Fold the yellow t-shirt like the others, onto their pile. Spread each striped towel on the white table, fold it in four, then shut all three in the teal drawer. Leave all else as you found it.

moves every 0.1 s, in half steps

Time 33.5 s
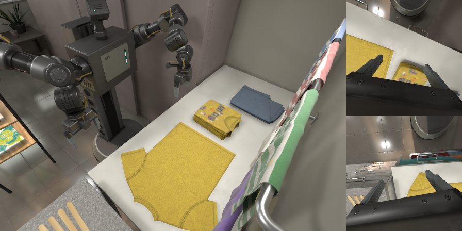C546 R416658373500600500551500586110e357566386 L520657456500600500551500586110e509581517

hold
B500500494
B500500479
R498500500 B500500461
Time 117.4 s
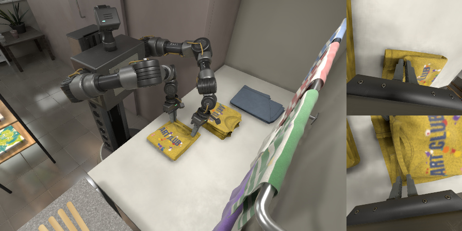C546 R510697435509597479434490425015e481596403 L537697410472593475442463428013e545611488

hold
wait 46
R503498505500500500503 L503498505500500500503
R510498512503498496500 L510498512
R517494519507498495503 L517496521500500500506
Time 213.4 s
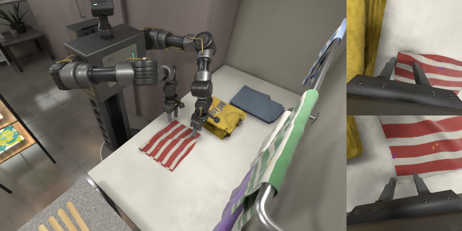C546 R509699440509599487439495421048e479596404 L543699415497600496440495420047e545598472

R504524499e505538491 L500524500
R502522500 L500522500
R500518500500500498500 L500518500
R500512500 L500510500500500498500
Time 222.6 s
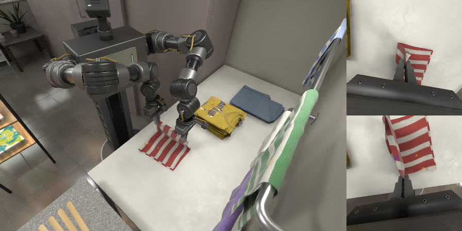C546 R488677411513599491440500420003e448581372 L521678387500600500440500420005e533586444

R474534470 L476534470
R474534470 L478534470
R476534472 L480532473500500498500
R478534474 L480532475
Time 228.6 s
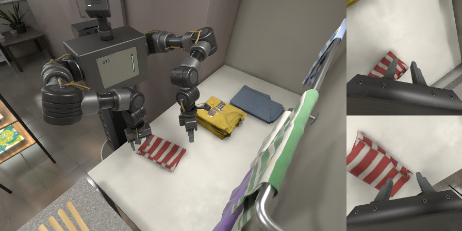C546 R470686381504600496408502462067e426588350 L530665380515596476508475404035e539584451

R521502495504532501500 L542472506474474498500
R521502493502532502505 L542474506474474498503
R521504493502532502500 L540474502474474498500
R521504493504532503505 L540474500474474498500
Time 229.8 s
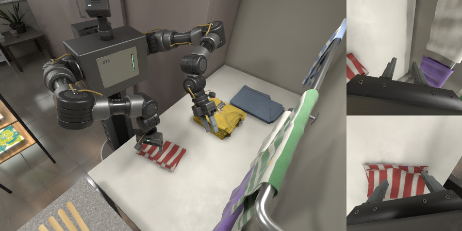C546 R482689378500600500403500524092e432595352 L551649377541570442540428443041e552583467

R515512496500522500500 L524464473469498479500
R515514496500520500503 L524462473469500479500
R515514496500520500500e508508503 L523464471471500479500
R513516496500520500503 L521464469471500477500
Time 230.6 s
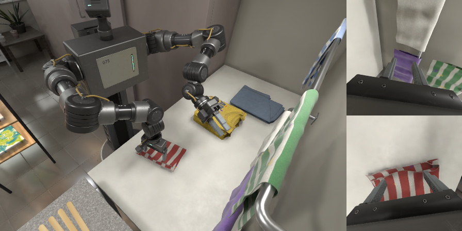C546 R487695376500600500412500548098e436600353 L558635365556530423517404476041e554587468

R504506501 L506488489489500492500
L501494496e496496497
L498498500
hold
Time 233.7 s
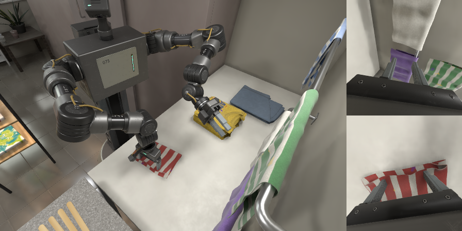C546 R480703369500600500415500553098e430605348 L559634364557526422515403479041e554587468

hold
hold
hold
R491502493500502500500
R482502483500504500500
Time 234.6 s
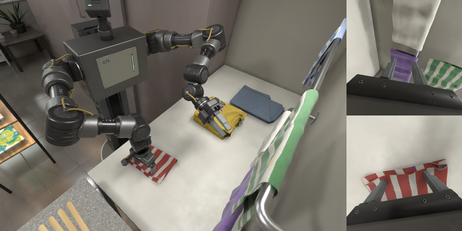C546 R473703362500600500417500556098e422605344 L559634364557526422515403479041e554587468

R456502459500506502500
R456502459500508502500
R456502459500508500500
R454502459500508500500e450494482
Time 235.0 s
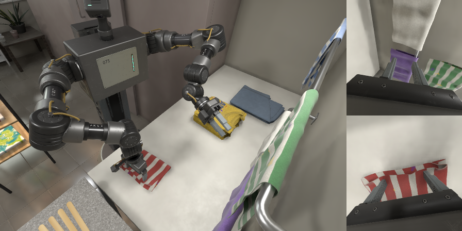C546 R465703354500600500420500560098e413605339 L559634364557526422515403479041e554587468

R454502459500506500500
R454502459500506500500
R456502459500506500500
R457502461500506500500
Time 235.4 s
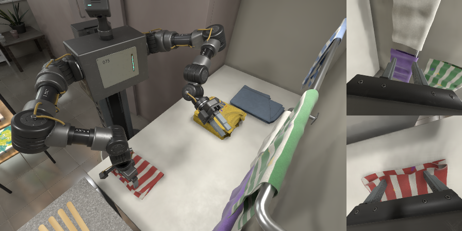C546 R456703347500600500423500563098e403604337 L559634364557526422515403479041e554587467

R463502466500506502500
R471502475
R484502485
R493502493498502500500
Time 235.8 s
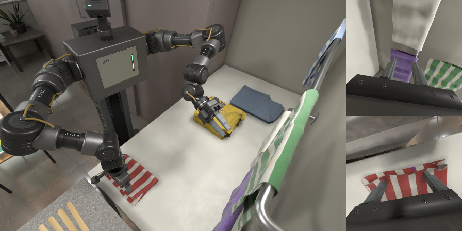C546 R451703342500600500424500565098e397604335 L559634364557526422515403479041e554587467

R498502498
hold
hold
R500480500
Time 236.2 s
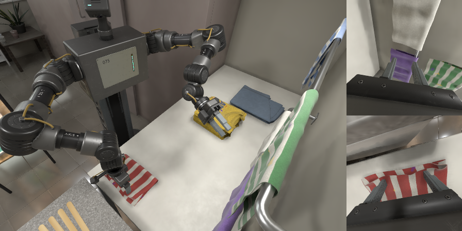C546 R450702341500600500425500566098e397604335 L559634364557526422515403479041e554587467

R502454498500500500495 L500498498498500498500
R507428497500500498500e491450507 L501496496496500497500
R510416498497500495492 L499494496493500495500
R517416492488500486500 L501494494491500495500
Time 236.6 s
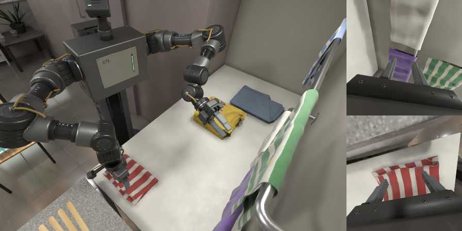C546 R452689341502600498425503566090e395596336 L559633363557522421513402482041e554587467

R524426485481500479495 L501494492489500492500
R534436479478498474500 L501492490489500492500
R538440475476498472496 L500492488489500492500
R545444472474498472500 L500490488489500492500
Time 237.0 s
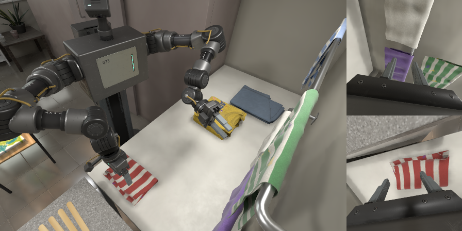C546 R458676337520597483427526563081e389590337 L559632361558513420508401489041e553588466

R547448469474500472495 L502490488489500492500
R553450468474500470500e491484505 L502488486489500492500
R554452466476500470496e491490503 L502488484489500492500
R556452464476500470500 L502488484489500490500
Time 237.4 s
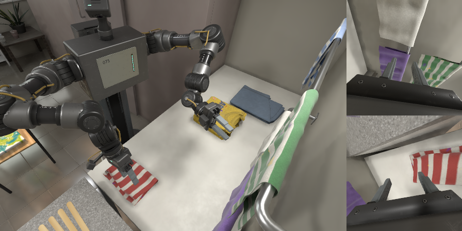C546 R469666330538587468434550557072e387587338 L559630358559504419503400497041e551586463

R556452464474500472495 L504488486489500490500
R556454464474498472500 L502488484489500492500
R556452466474498472497 L504486486487500492500
R553452468474500470500 L502488486489500492500
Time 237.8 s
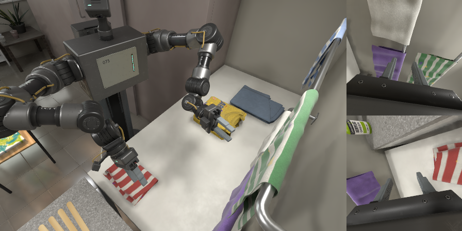C546 R480657323553572455445570546064e386589337 L560627355559495419497400504041e547583459

R549450467474500470497 L502488486489500492500
R547450469474500470500e497516495 L502488486489500492500
R547448469476500470497e497516495 L502486486491502493500
R547448469474500470500e497518495 L502486488491500493500
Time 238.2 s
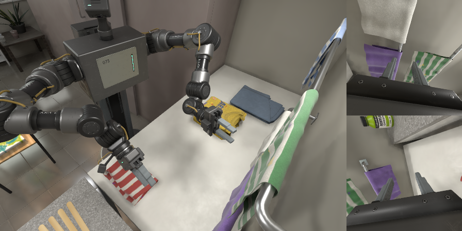C546 R489647317565551444461586533058e386591336 L561625352558486420492401511041e542582455

R547448469474498470497 L502486488491500495500
R545450470474500472500 L502486488491500495500
R545450468476500470497 L502486486491500493500
R545450470476500470500 L502484486489500492500e490512484
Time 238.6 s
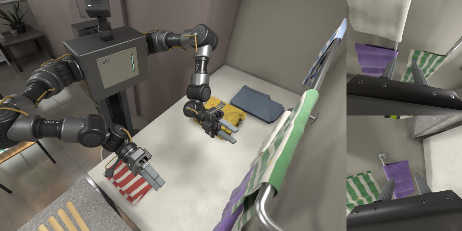C546 R499638311573528438479596518052e386597335 L561622350557479421487402517041e538581451

R545450470474498470500 L502486486491500493500e501522490
R545450470474498472500 L506486487491500495500e513532496
R545452470474500470495 L506484489491500495500e513536496
R545450470474500470500 L506484489489500492500e511538494
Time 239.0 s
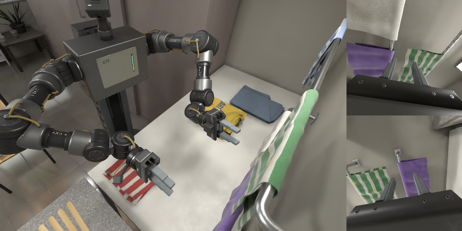C546 R507628305576503435498600502047e391602335 L562619347557472423483404523041e540587450

R545452470474500470497 L504482488489500492500e505536491
R545450470474498470500 L502482486489500492500e502532488
R545454470474498470497e565548510 L502482486491502493500e496530487
R545454470472498470500 L502482486491502493500e496528487
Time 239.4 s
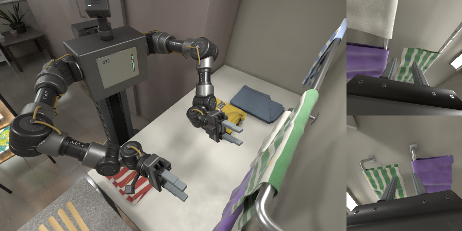C546 R516619299574478437517598486041e402607336 L563616344555464424479407529041e540593448

R543458470474500472500 L504484488491500493500e494526487
R537462479477500476500 L501486490491500495500e492520487
R528472488483500481500 L501490494493500495500e492514489
R515484496 Le499508496
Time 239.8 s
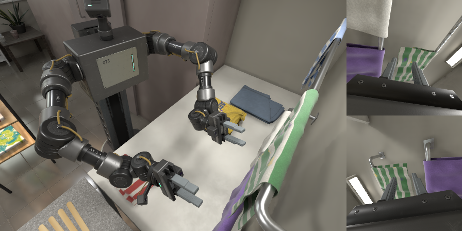C546 R522612295569459441531591473041e414615340 L563613343553458427475409534041e539597446

R504494499 L498496500
hold
L500498500
hold
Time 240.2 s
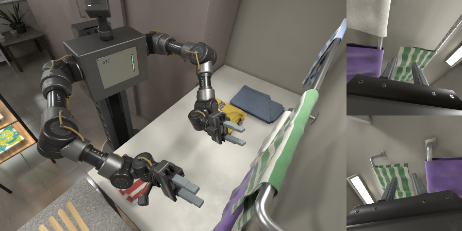C546 R522612295569458441532591473041e416616340 L563613342553458427475409534041e539598446

R504498499 L505500497
R509494493 L509498493
R518488489 L518494487e512520504
R527482484 L525490480e514532504
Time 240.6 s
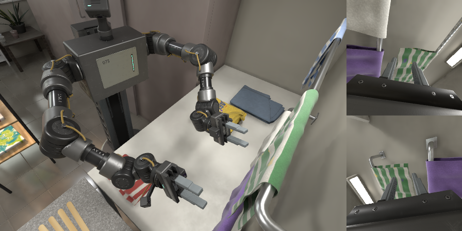C546 R525610293569458441532591473041e417616341 L565612340553458427475409534041e540600446

R531480480 L530488476e514540504
R533480481 L530488474e510540501
R532482478500500500500 L528486472e500542498
R532480478498500498500 L527484470498500500500e493542491
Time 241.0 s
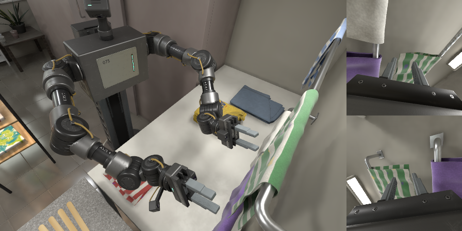C546 R531606289569458442532591473041e423616343 L571609335553458427475409534041e542608446

R532482478 L525486469498500498500e490544484
R532484478498500498500 L523486467496500497500e477542476
R527486480496500497500 L519488468
R521490483 L512488473496502497500
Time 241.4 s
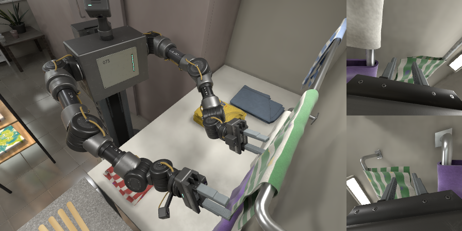C546 R537604285569455443534589471041e432619349 L576607329553455428474410536041e538616442

R512494490498500498500 L507492483
R505494495 L501496492
L500498498
hold
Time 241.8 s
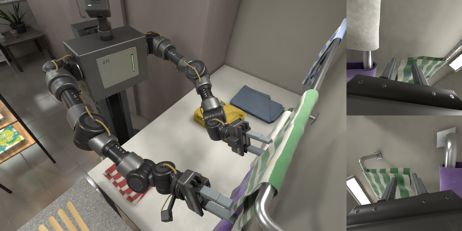C546 R538603284568454443535589470041e436622352 L577606327552454428473411537041e535618440

hold
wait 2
R502492500498500498497 L502492498496500497497
R503486496495500493490 L503484496495500495490
R505488495493500493500 L503486494493500495500
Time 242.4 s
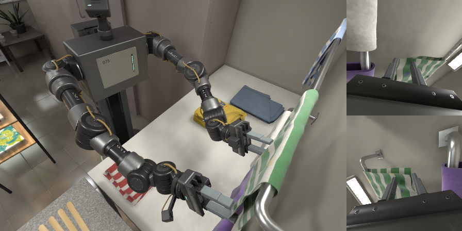C546 R539602283567453443536588469033e438623354 L577605327551452428472412539031e534619439

R505494495495500493489e555540553 L505492497493498495490
R506496499497500495500e540526540 L503498496494500497491
R504496501498502498490e523512524 L503498496496500497493
R500494500498502498490e509502507
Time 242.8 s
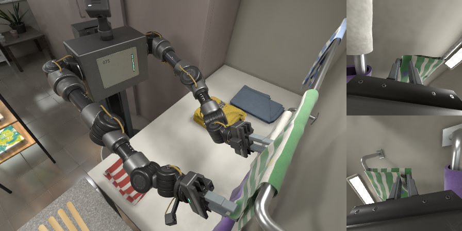C546 R540601283566449445539586467012e446628361 L578604326550448430470414542022e529623436

R500496498e505500505 L500500498
hold
hold
hold
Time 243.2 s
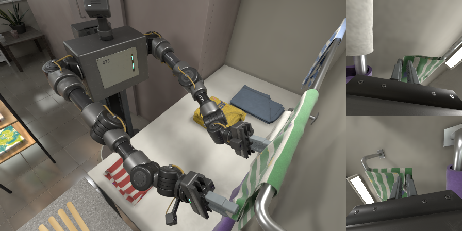C546 R540600282565448445539586467012e447628362 L578604326550448431469414542014e528624435

R498500500500500500494 L498498500500500500486
R498500500500500500494 L500498500
R500500498500500500494
R502500500500500500495
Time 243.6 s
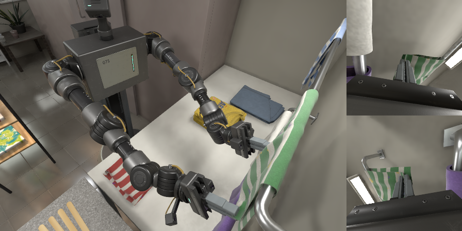C546 R540601282565448444539586467003e446628362 L578604325550448431469414542002e528624435

hold
R500500500500500500495
hold
hold
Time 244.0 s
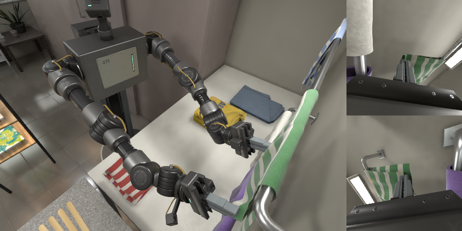C546 R540600282565448445539586467002e446628361 L578604326550448431470414542002e528624435

hold
hold
hold
hold
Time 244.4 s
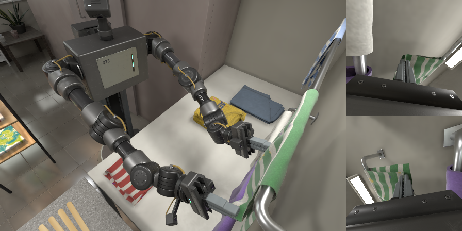C546 R540600282565448445539586467002e446628361 L578604325550448431470414542002e528624435

hold
hold
hold
hold
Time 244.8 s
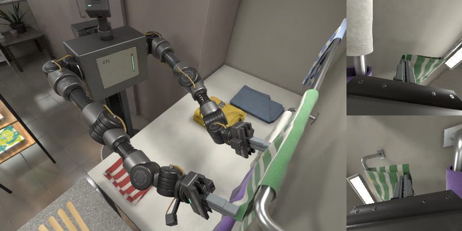C546 R540600282565448445539586467002e446628361 L578604325550448431470414542002e528624435

hold
R496524489509502509500 L500498500505500505500
R496508497510498514500e440452442 L497492504513500508500
R494474513512494516500e412428424 L493484507520500513500e566430546
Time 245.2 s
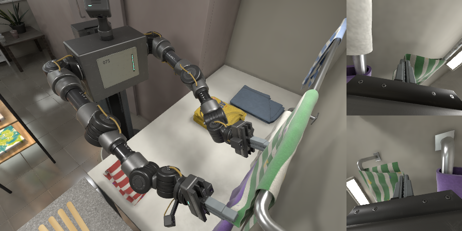C546 R540604281567454442535589470002e441624356 L578604326552452429472412539002e532620437

R492456523513490520500e406412427 L486476512526502518500
R488466527518490525500 L483470520527504520500
R484478524522492530500 L481468521530504519500
R483480522522494530500 L480472523530502519500
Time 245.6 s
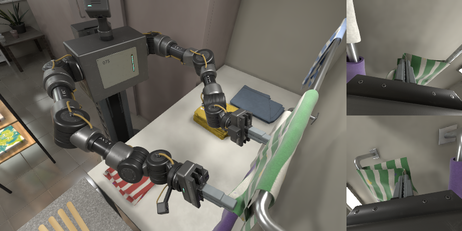C546 R538597285576471442523596482002e425608345 L575599329555472422483404523002e544606448

R482482524522494530500 L480472523529502521500
R480480525522492530500 L480472527529502521500
R479476529524492530500 L479468531529504521500
R477472533522492530500 L477468535531502521500e507456523
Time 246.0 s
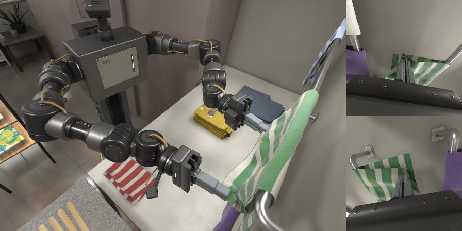C546 R534593290582495443504600497002e414595342 L571593334556495417497400504002e549598456

R476470537520492529500 L476466539531502521500
R474466541520492531500 L475464545531500521500
R471462546520490531500 L474464549529500521500
R472458554520490531500e489420531 L471460556530500519500
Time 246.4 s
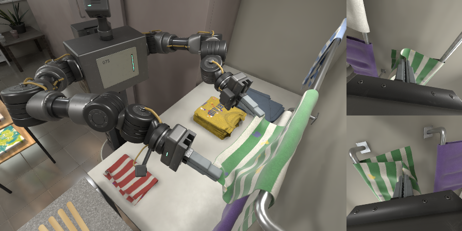C546 R529587298584518449484598509002e409582344 L566586342554518418510402485002e548589459

R469458560518490531500 L471460560532500519500
R468460564518490531500 L470464564532498519500
R468466566518490531500e502430543 L472470567531498521500
R468474564516490529500e500436542 L470476566528498518500e468430513
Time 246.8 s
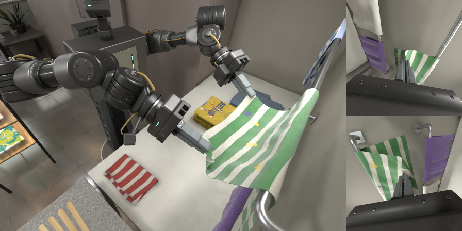C546 R522579310581540458464592518002e407567351 L560579354551540424522408467002e543577459

R470478562513492524500 L472480567522498515500e474428526
R470480564509492520500 L474482567519498511500e478428537
R472482567508492517500 L474484569517498511500e479426547
R471486571508492515500 L471484571517498511500e477424557
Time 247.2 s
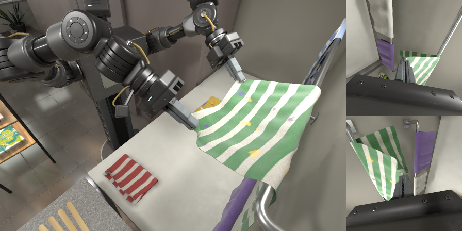C546 R517575322577554465451584522002e406558357 L555575367548553430530415456002e539563466

R471488572508492515500 L471486574515496510500e477426561
R471488574506494515500 L472488577515496510500e479434562
R471492574506494517500 L472494577515498510500e481444560
R476496563506494515500 L478496565513498508500e482456550
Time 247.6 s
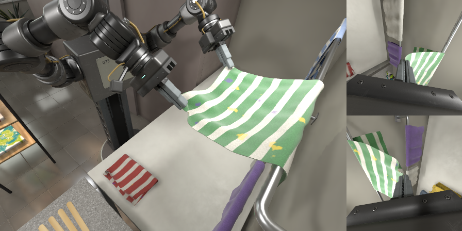C546 R511573336572563471442578523002e403552361 L549573382545562436537422449002e535551478

R483498548504494511500 L485500548511498508500e484468538
R492500525503496507500 L492500525e491482523
R497502508 L497502508
R500502500
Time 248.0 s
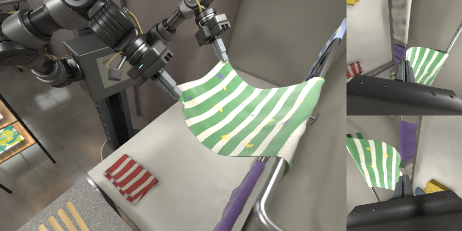C546 R508572343570567474437574523002e403550364 L547572388544567440540426446002e533546483

hold
hold
hold
hold
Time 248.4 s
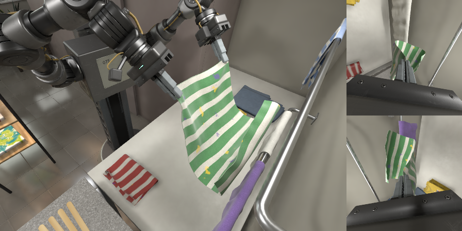C546 R508573343570567474437574523002e403550364 L547573388544567440540426446002e533546483

hold
R500500500
hold
R500498502
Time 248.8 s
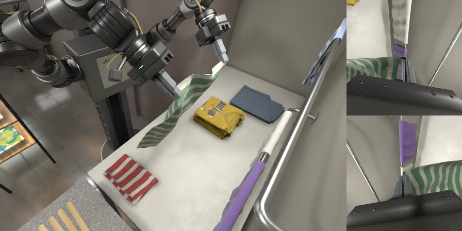C546 R508573343570567474437574523002e403550364 L547573388544567440540426446002e533546483

hold
hold
hold
hold
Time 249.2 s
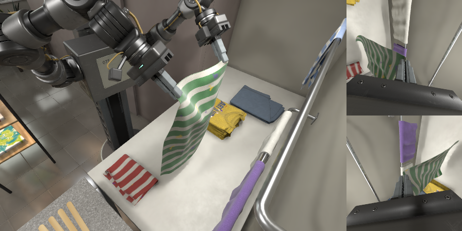C546 R508572343570567474437574523002e403550364 L547573388544567440540426446002e533546483

hold
hold
hold
hold
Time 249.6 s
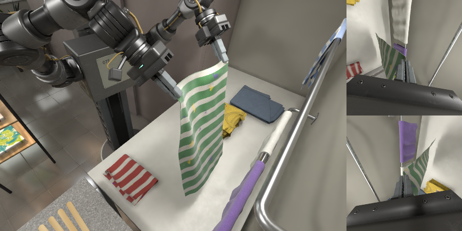C546 R508572343570567474437574523002e403550364 L547573388544567440540426446002e533546483

hold
hold
hold
hold
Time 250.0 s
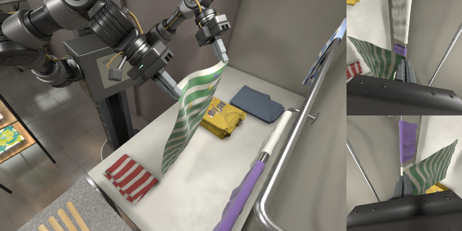C546 R508572343570567474437574523002e403550364 L547573388544567440540426446002e533546483

hold
hold
hold
hold
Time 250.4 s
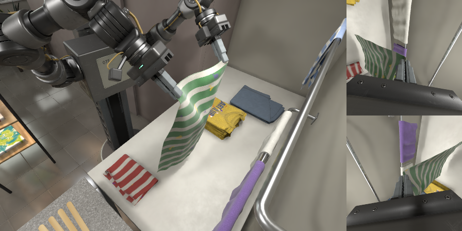C546 R508572343570567474437574523002e403550364 L547573388544567440540426446002e533546483

hold
hold
hold
hold
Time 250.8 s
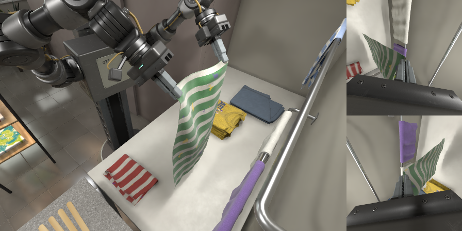C546 R508572343570567474437574523002e403550364 L547573388544567440540426446002e533546483

hold
hold
hold
hold
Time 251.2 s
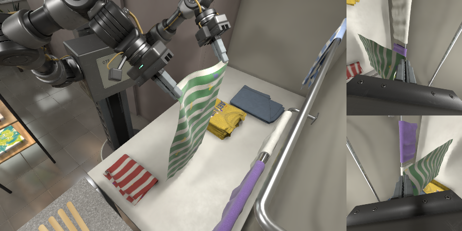C546 R508572343570567474437574523002e403550364 L547573388544567440540426446002e533546483

hold
hold
hold
hold
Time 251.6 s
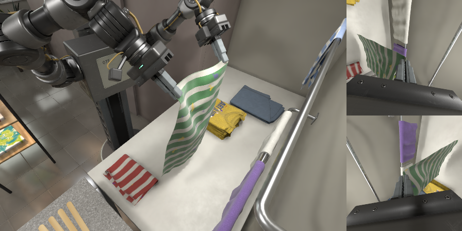C546 R508572343570567474437574523002e403550364 L547573388544567440540426446002e533546483

hold
hold
hold
hold
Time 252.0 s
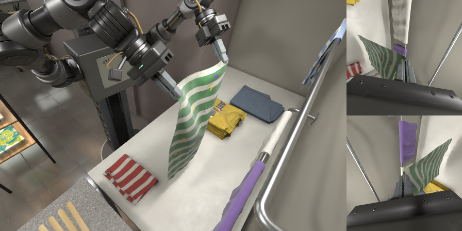C546 R508572343570567474437574523002e403550364 L547573388544567440540426446002e533546483

hold
hold
hold
hold
